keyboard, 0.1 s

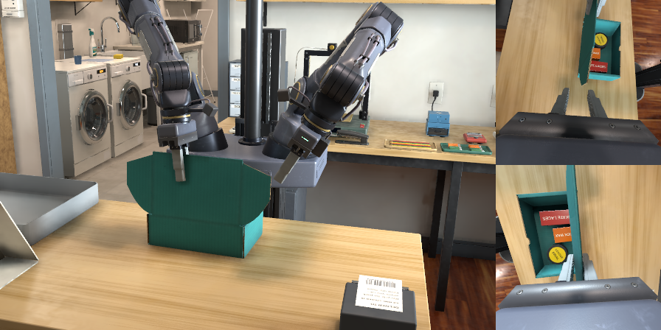R -143 369 1195, 10 99 -13, -29 -9 -95, 16. L 79 335 1106, -48 86 14, 27 -1 96, 35. Base. Camera 549, 0 28 96, 100 -1 0

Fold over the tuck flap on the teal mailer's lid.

R> d1 r11 w4 i1 z33
